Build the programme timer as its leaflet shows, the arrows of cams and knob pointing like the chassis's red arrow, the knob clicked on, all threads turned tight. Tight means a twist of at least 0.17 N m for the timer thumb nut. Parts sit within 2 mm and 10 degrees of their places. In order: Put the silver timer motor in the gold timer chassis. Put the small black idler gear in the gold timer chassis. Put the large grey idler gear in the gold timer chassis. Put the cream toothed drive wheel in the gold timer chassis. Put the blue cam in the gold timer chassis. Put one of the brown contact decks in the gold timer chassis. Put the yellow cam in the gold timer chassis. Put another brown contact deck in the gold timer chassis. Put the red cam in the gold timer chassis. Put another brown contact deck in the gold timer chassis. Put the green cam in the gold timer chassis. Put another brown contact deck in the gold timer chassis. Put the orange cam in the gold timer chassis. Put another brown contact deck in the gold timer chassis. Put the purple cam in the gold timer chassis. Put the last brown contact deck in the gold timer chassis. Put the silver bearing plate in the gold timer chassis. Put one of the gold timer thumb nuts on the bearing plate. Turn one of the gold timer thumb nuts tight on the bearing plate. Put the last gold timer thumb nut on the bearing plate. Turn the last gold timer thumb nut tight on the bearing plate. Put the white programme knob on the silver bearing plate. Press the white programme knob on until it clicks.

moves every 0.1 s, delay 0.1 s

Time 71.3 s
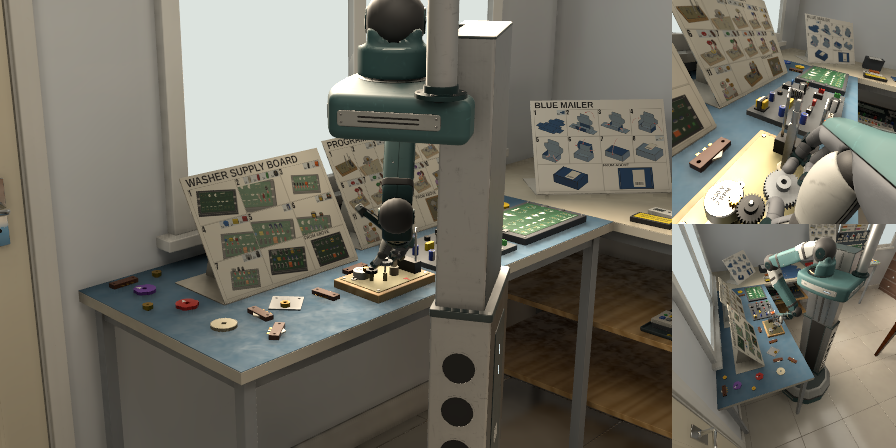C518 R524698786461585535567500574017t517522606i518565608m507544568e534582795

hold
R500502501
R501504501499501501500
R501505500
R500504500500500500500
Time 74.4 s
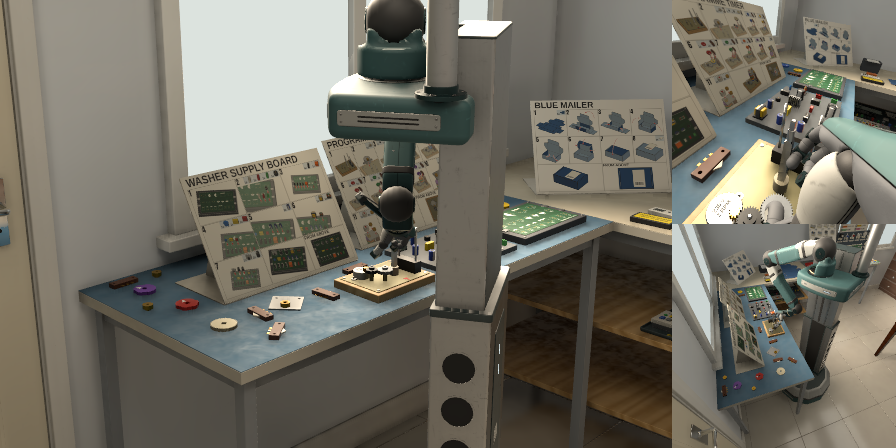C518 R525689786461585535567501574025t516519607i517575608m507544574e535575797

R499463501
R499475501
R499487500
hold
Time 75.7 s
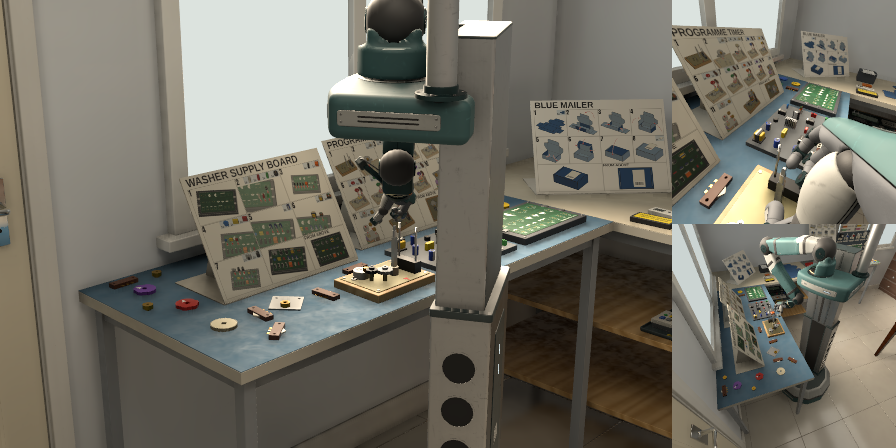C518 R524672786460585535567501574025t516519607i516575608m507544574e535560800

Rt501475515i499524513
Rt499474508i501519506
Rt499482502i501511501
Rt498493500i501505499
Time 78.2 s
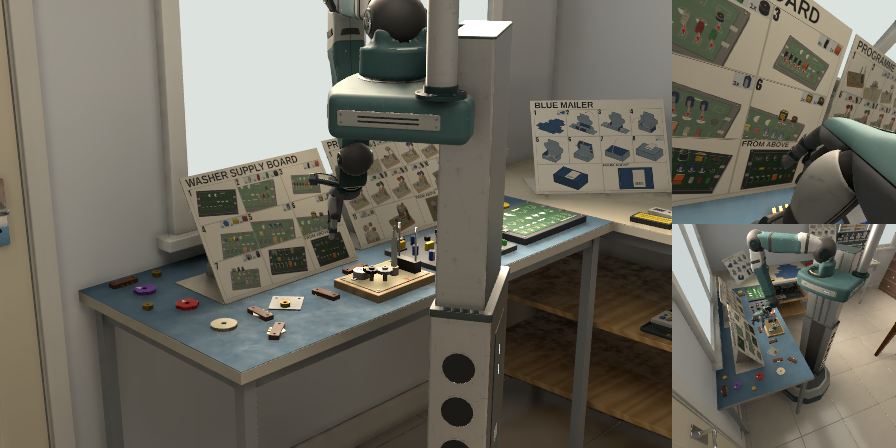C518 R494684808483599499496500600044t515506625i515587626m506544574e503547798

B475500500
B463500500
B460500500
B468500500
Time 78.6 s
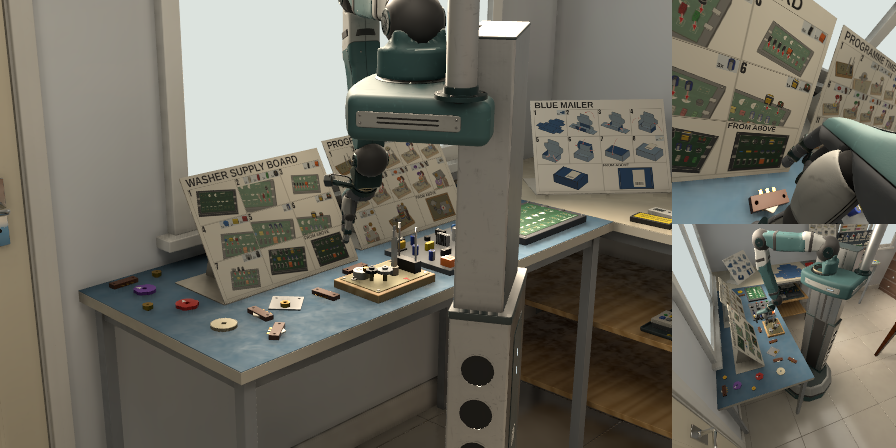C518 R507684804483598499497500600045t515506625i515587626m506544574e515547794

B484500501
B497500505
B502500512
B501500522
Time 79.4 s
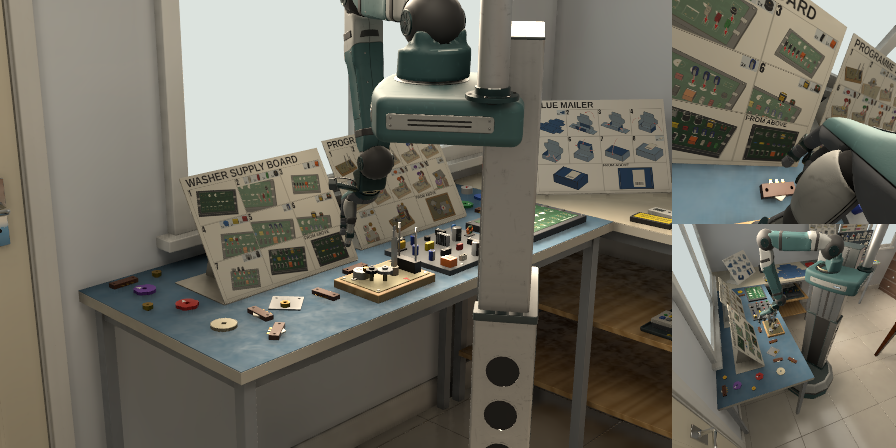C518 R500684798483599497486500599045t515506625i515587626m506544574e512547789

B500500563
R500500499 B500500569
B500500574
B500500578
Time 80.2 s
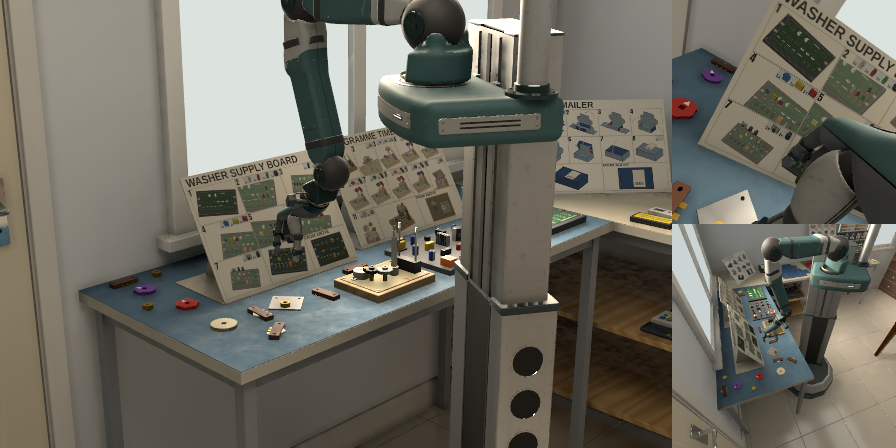C518 R467684766486599490446500584045t515506625i515587626m506544574e481547764

B500500582
B500500580
B500500576
B500500571
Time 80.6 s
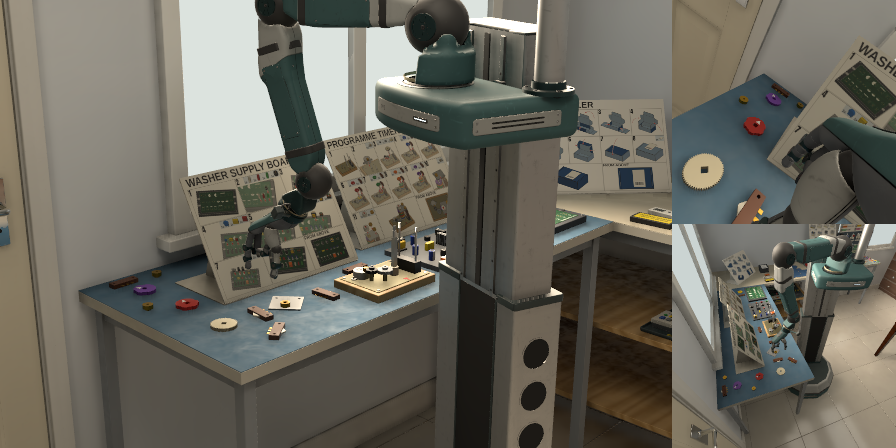C518 R455684743488599487427500568045t515506625i515587626m506544574e470547745

B500500565
B500500559
B500500552
B500500544
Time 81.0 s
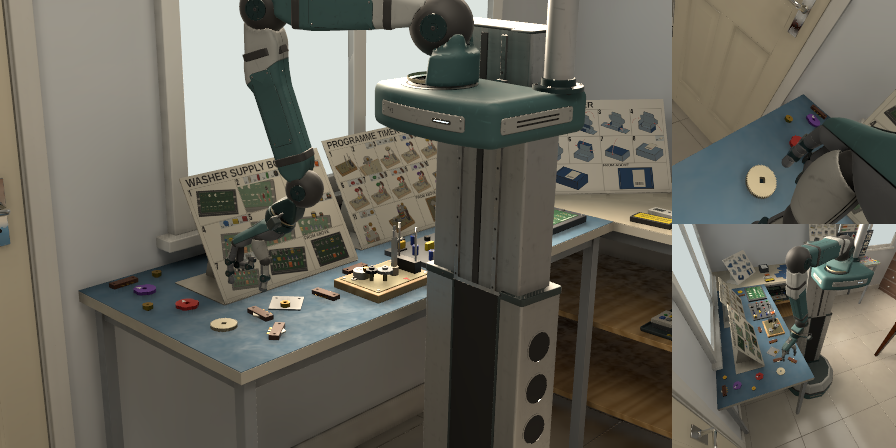C518 R450684722491599485415500552045t515506625i515587626m506544574e463547724

B500500535
R500500501 B500500526
B500500516
B499500507
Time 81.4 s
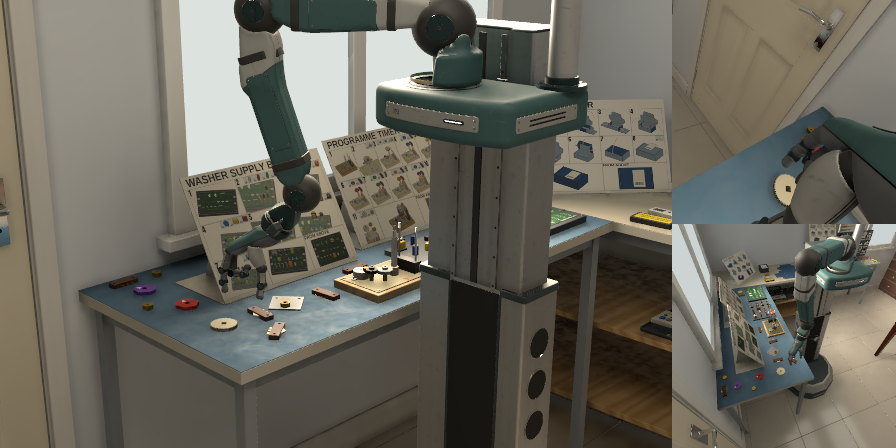C518 R449684713493599485411500545045t515506625i515587626m506544574e462547716

B492500501
B477500499
B461500499
B452500500
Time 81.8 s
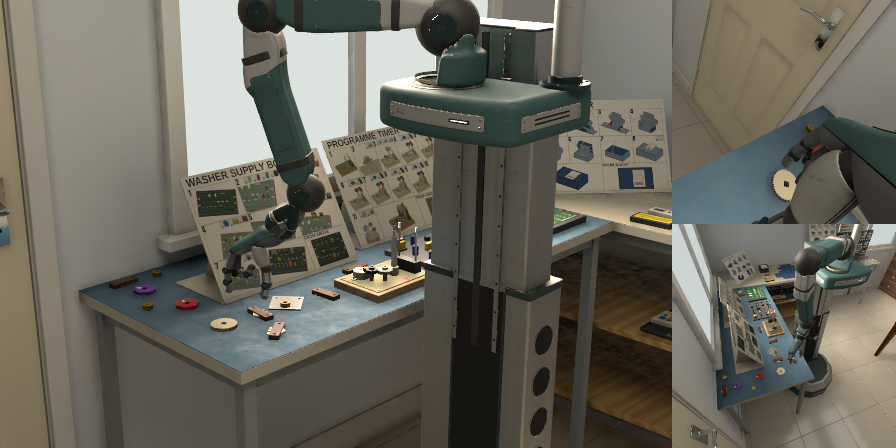C518 R453685717493599485410500545045t515506625i515587626m506544574e465547719

B452500500
B461500500
B476500499
hold
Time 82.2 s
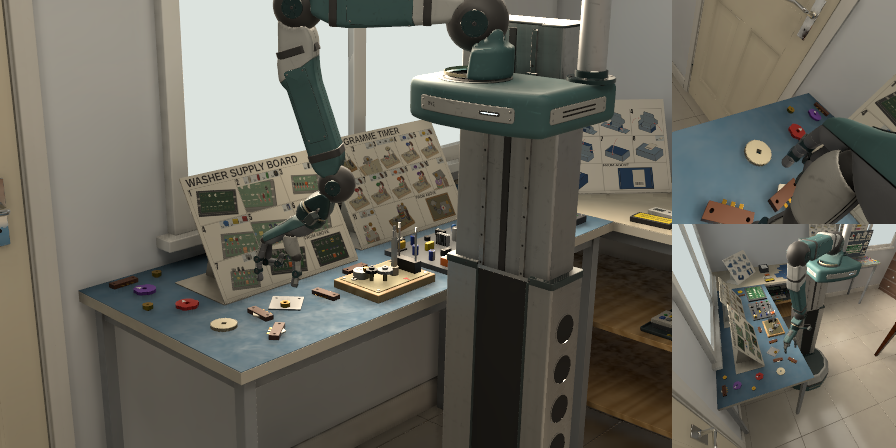C518 R467684731492598484411500545045t515506625i515587626m506544574e478547732

hold
hold
hold
R501499502
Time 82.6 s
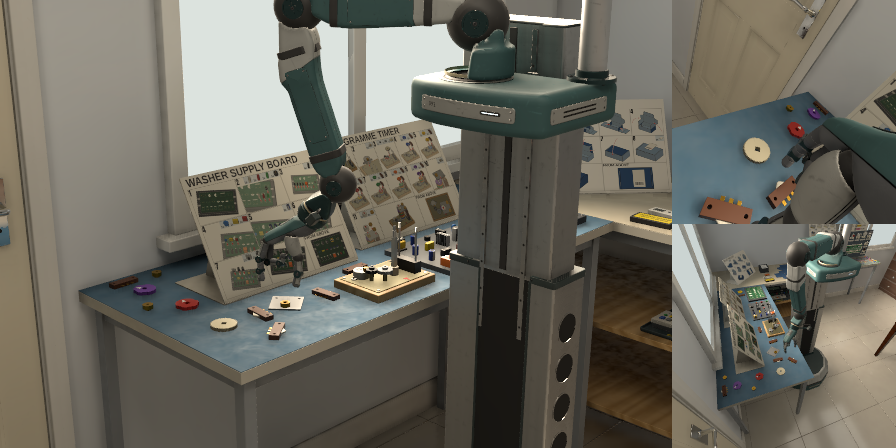C518 R467684731493599485411500545045t515506625i515587626m506544574e480547734

hold
hold
R490503502501499500500
R479506505501498499500
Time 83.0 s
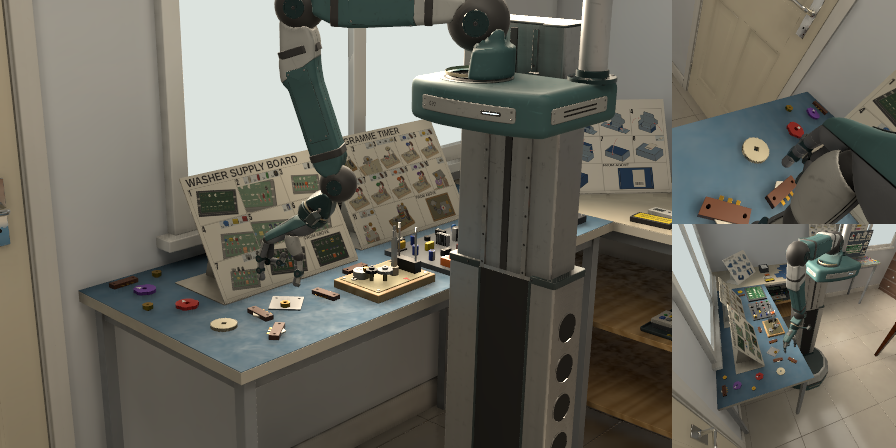C518 R466684731493599485411500545045t515506625i515587626m506544574e480547734

R466509508502497499500
R456511510503496499500
R453512510503495499500
R456511510503495499500
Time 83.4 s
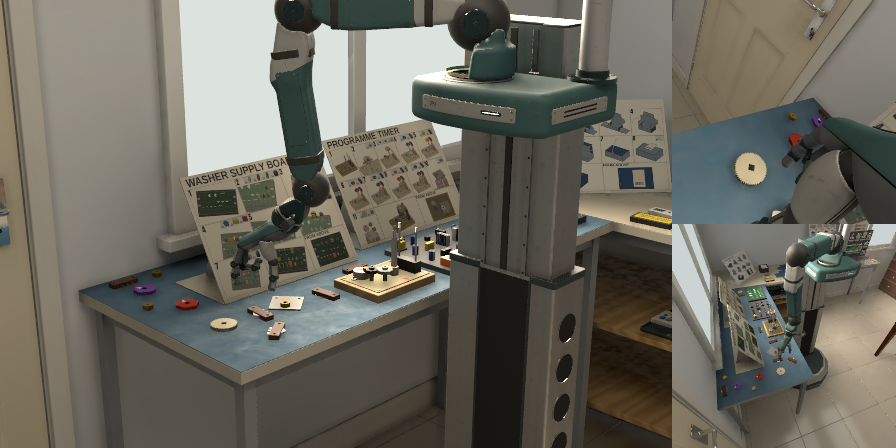C518 R451689735495599488408500540045t515506625i515587626m506544574e480548734

R466508508503496499500
R477505506
R489503503
R497501501
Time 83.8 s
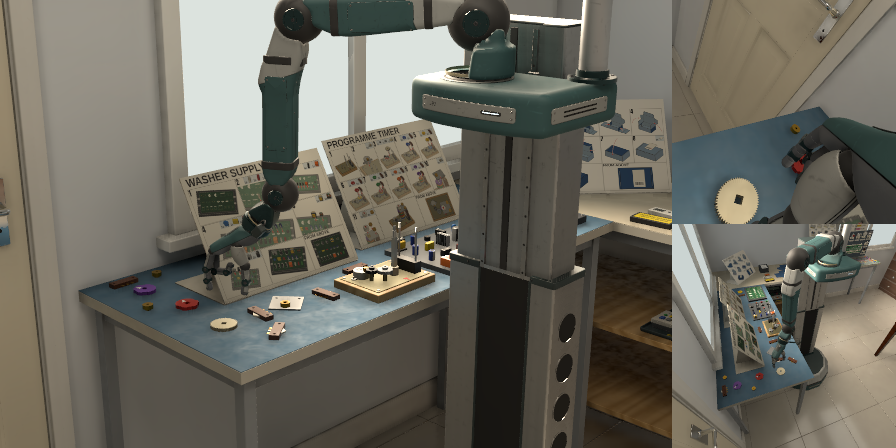C518 R438692738497599490407500536045t515506625i515587626m506544574e480552733

hold
hold
R499512496501498500500t500498500i500501500
R497524492502496500500t500502500i500497500m500500499
R497530491501496501500t500501500i500499500m500499500
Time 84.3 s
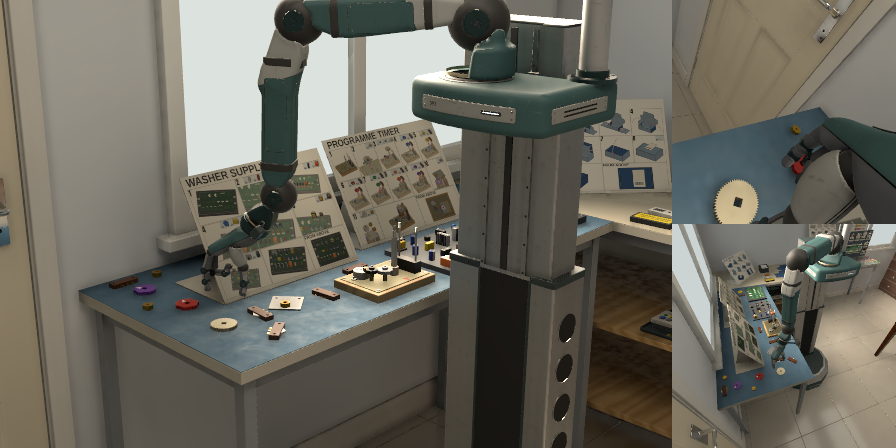C518 R438694738497600491406500535045t515506625i515588626m506544574e480555733

R498531492501497501500t500502500i500498500m500500499
R499528495t500500499i500501500m500500501
R499522498t500501500i500497500m500500499
R500512499t500505500i500494500m500500497
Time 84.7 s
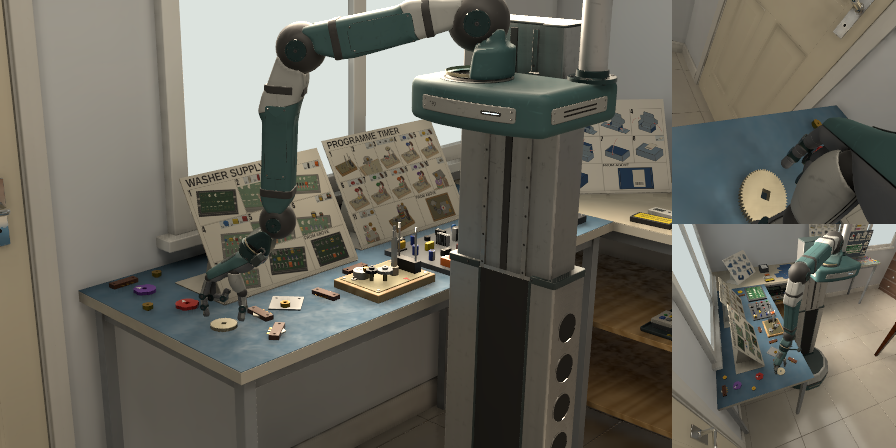C518 R437707734497600492405499530043t516507625i515586626m506544574e480568730

Rt499500500i500501500m500500501
R500501500m500500501
Rt500499500m500500502
Rt500504500i500497500
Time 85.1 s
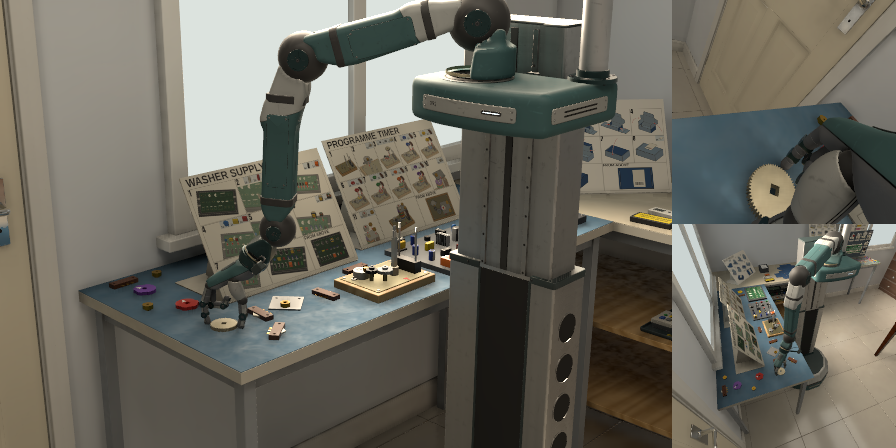C518 R436709734497600492405499530042t515507625i515585626m506543574e481571730

R501501500i500497500
Ri500497500
Rt500504500i500497500
Rt500504500i500497500
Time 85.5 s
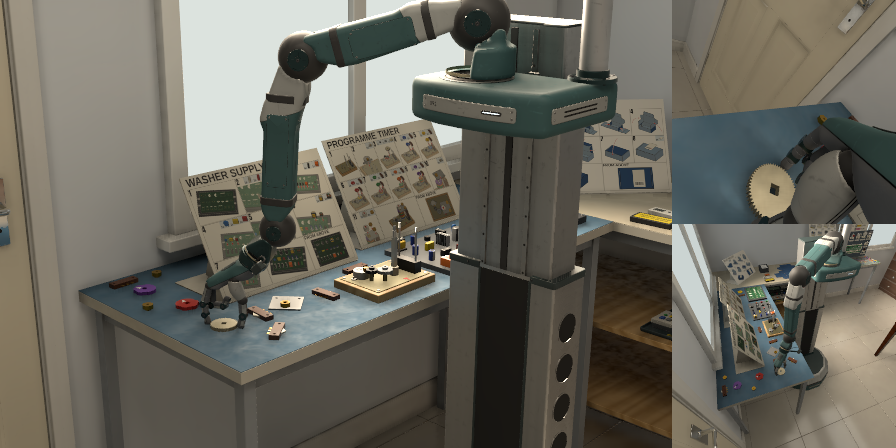C518 R437709734497600492405499530040t515508624i515582626m506544574e481571730

Ri500496500
Rt500499500i500496500
Rt500499500i500495500
Ri500495500
Ri500495500
Ri500494499
Ri500493499
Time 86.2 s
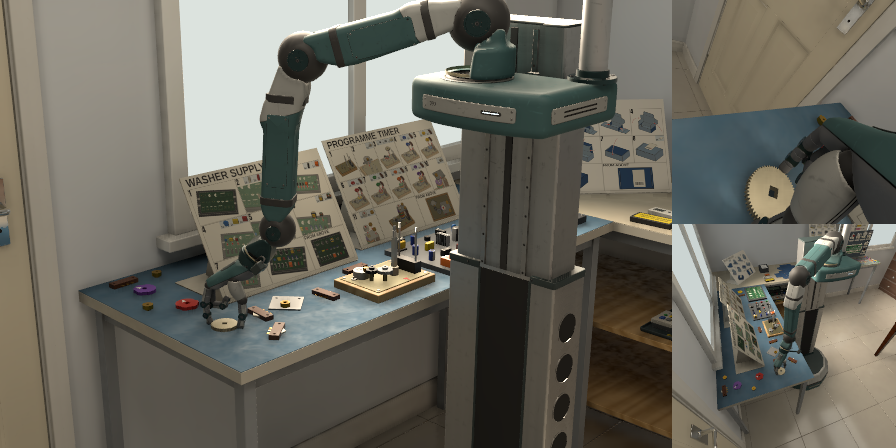C518 R436709734496600492405499530038t515507624i515577626m506544574e481571730

Ri500494500
Rt500503500i500498500
Rt500507500i501495499m500500497
Rt500508500
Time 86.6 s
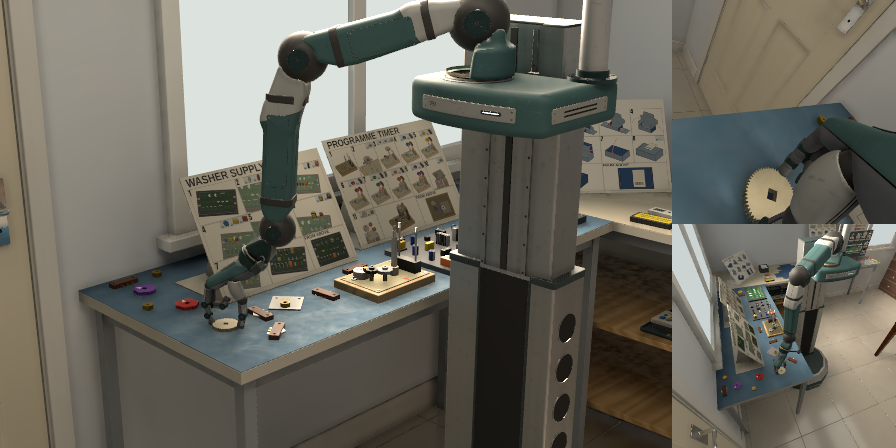C518 R436709734496600492405499530036t515508624i515573626m506544574e481571730

Rt500508500i501494499m500500497
Ri500494499m500500497
Rm500500497
hold
Rm500500497
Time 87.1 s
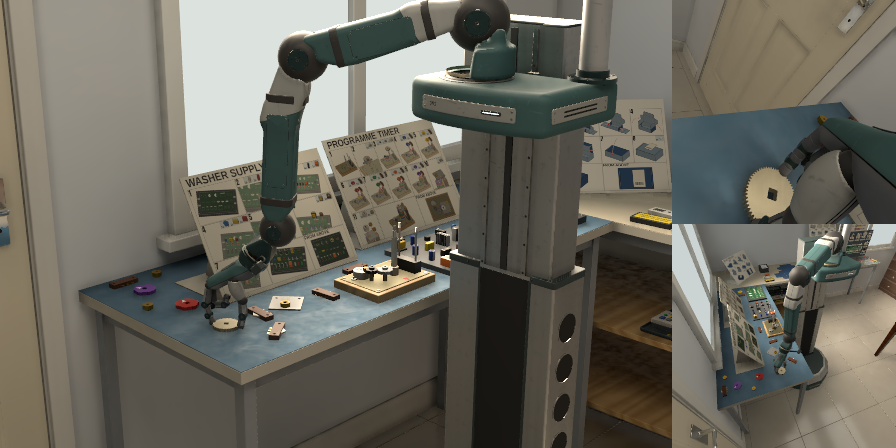C518 R437710734497600492405499530035t515508624i515573625m506544569e481571730

R500499500
R500491500
R501482501m500501498
R505474506500501500500
R512471514500504500500
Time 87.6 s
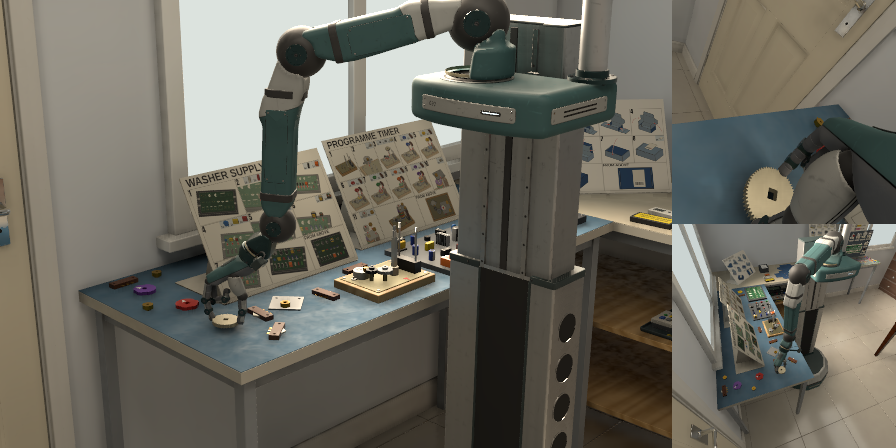C518 R437706734496600492405499531035t515508624i515573625m506544566e480567730

R523472527500507500500
R534474538500511500500
R542477543500513500500
R547480543500514500500
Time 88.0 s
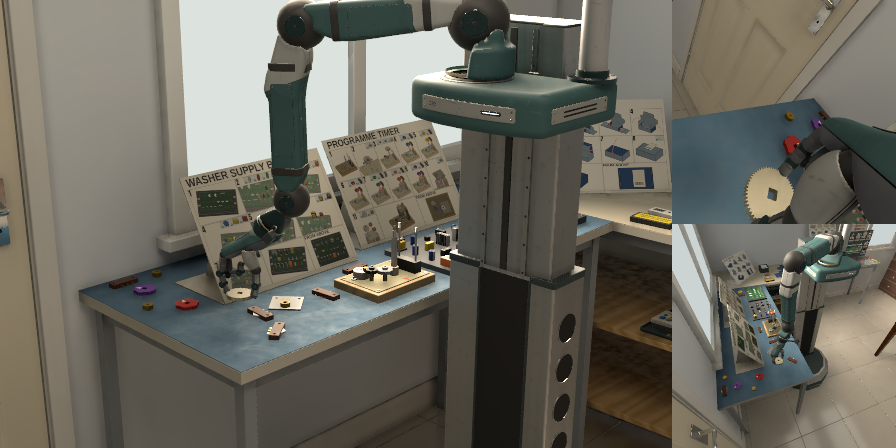C518 R446694745495600493408499540035t515508624i515573625m506545565e481554739

R550481541500514499500
R552480539500515499500
R555480536500515500500
R558480531500515500500
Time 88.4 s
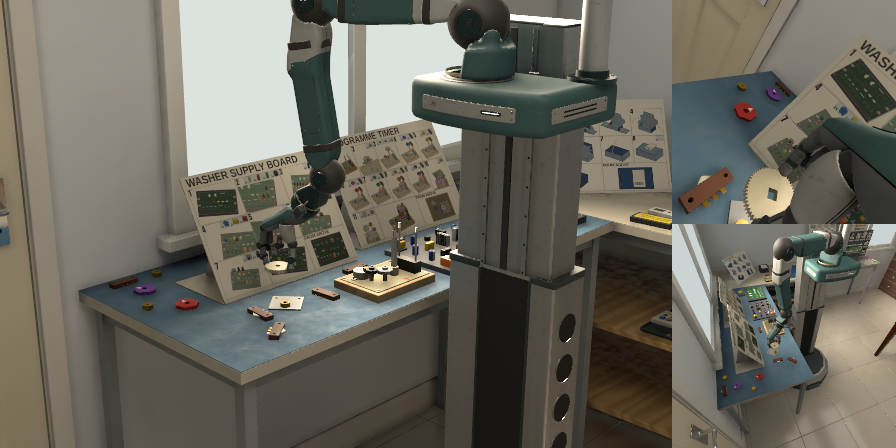C518 R466685761494600493419499558035t515508624i515573625m506545565e488545755

R560479526500516499500
R560478523500516500500
R559479518500516500500
R556481513500515499500
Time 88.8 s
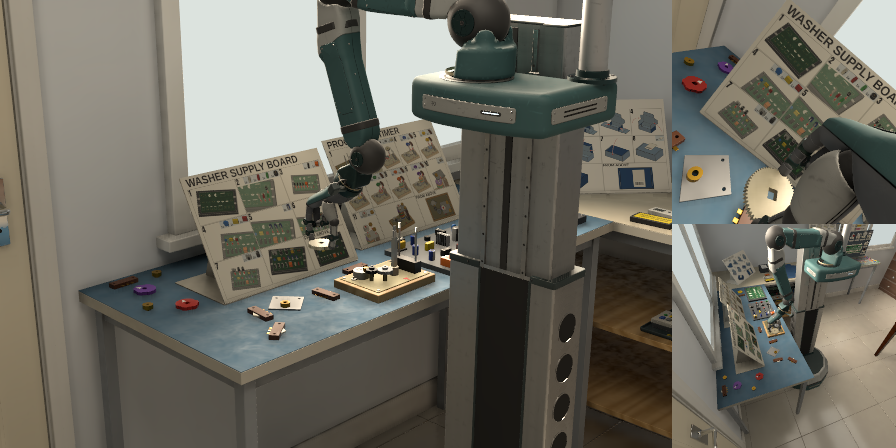C518 R490676772492600495434499575035t515508624i515573625m506545565e500539770

R544485508500512499500
R531490504500508500500
R516495502501504500500
R506498502
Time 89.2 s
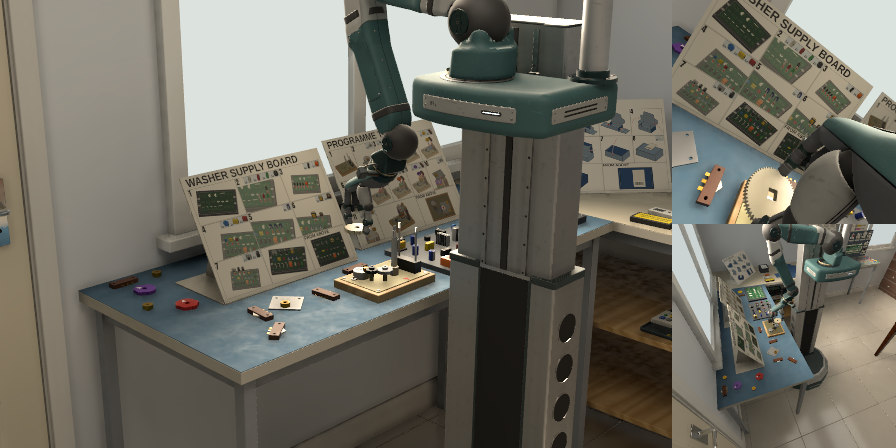C518 R509669775492600496449499586035t515508624i515573625m506545565e512535780

hold
hold
hold
hold
B496500499
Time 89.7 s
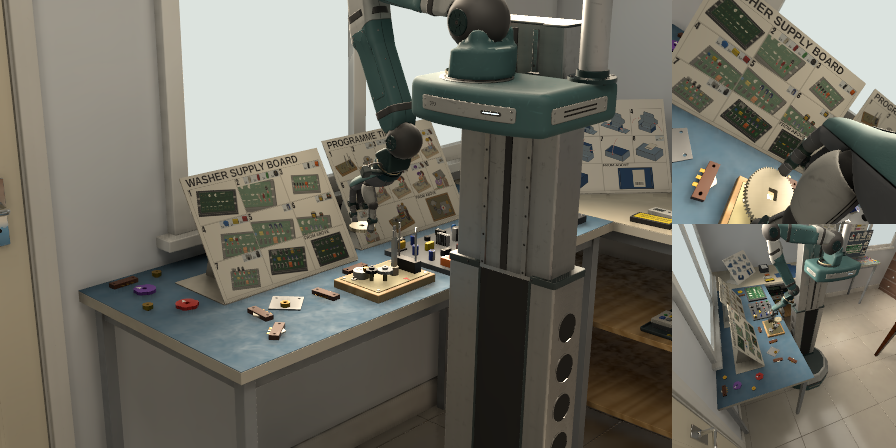C518 R510669776492600497449498586035t515508624i515573625m506545565e513535781

B484500497
R501500501499500500500 B468500493
B455500490
B450501489
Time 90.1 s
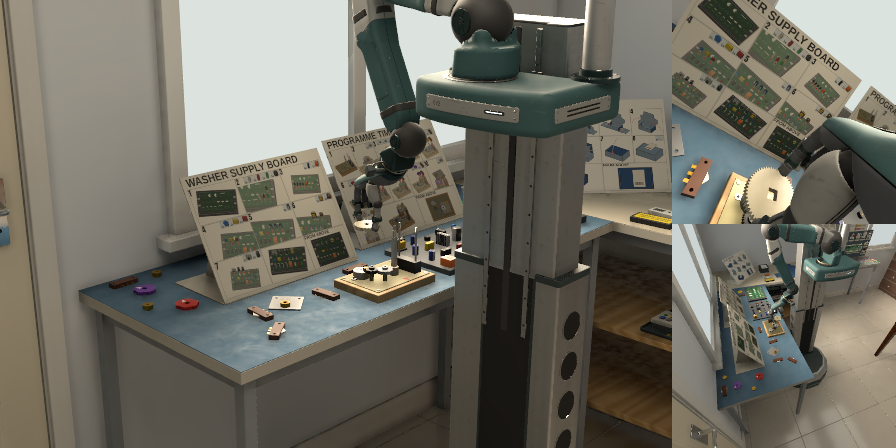C518 R515669780493600497450499587035t515508624i515573625m506545565e518535786

R500500500 B455501490
B467500493
B484500498
hold
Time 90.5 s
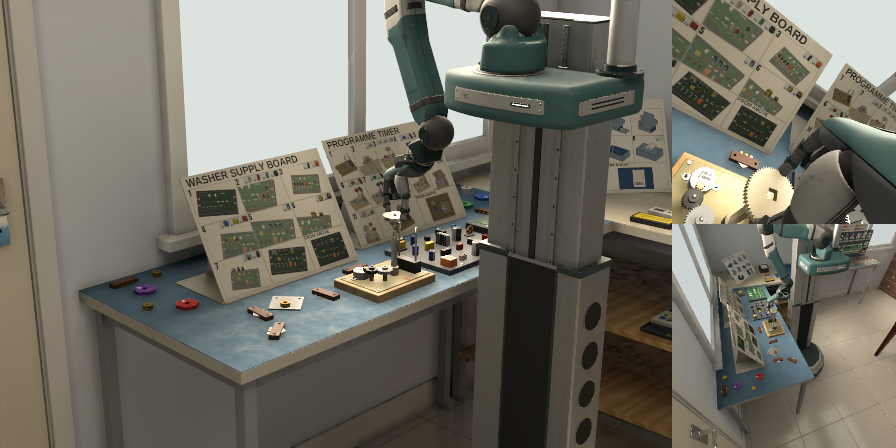C518 R531669796492600497453499588035t515508624i515573625m506545565e533535800

hold
hold
hold
hold
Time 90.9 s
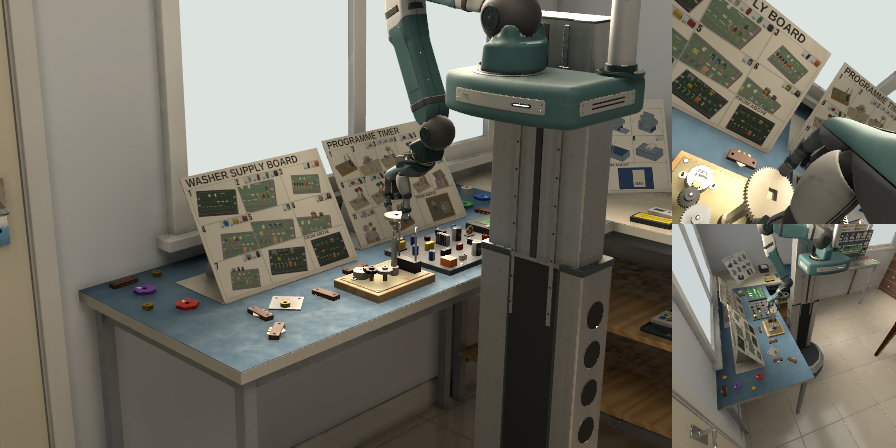C518 R531669796492600497453499588035t515508624i515573625m506545565e534535801

hold
hold
hold
hold
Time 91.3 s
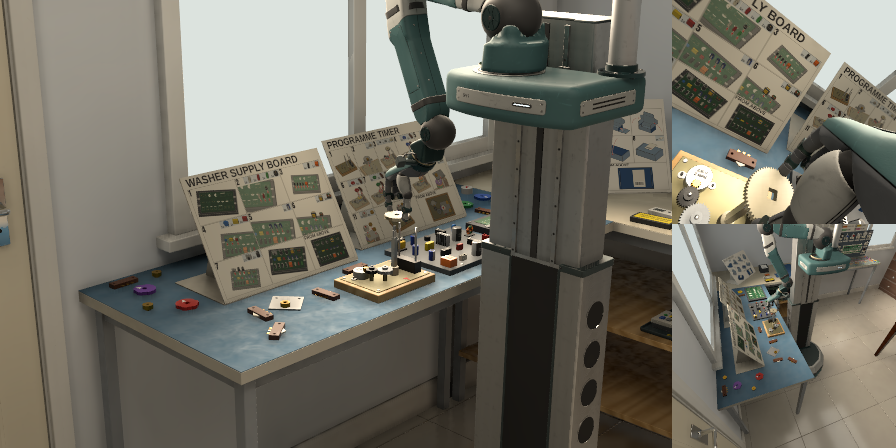C518 R531669796492600497453499588035t515508624i515573625m506545565e534535801

R499505501
R497509501500499500500
R496510501499499499500
R497507501
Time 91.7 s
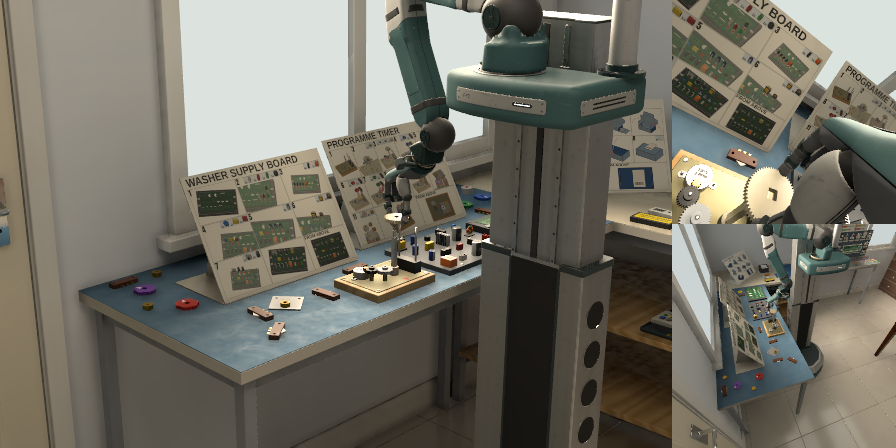C518 R531671796492600497453499588035t515508624i515573625m506545565e533537801

R498504501
hold
R500500499
hold
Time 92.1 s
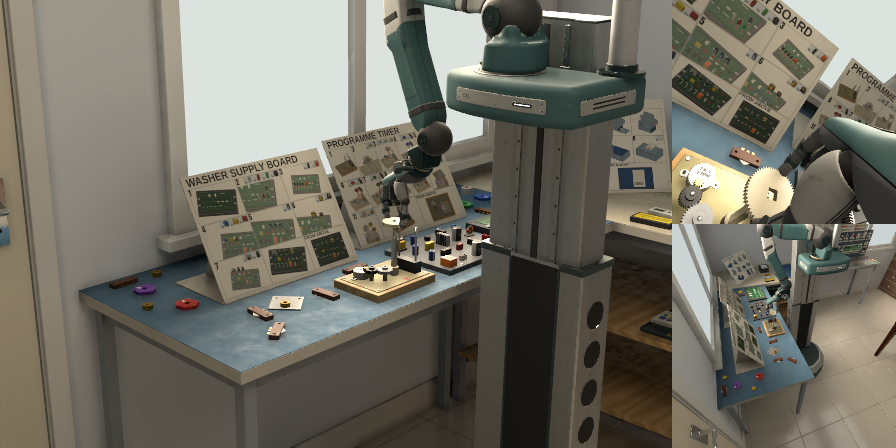C518 R530673797493600496452500588035t515508624i515573625m506545565e533538801

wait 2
R500502500
R500504500
R500504500501500500500
R500504500
